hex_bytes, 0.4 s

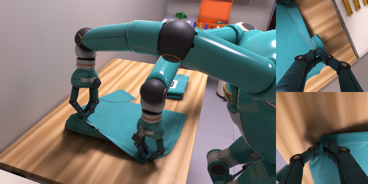R 48 553 547, -1 100 -1, -82 0 57, 3, tips 0 -13 147, 12 7 148, -12 7 148. L -169 445 626, -9 97 -24, -80 -22 -56, 0, tips 0 6 147, 12 -5 147, -12 -6 147. Base. Camera 572, 1 50 86, 100 -2 0

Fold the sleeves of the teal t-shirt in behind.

7F57FE7E080F83B7E5FFF8008AB7B08007797BF8007997C8800800800800800800FFF800800800800800800800800800800800800
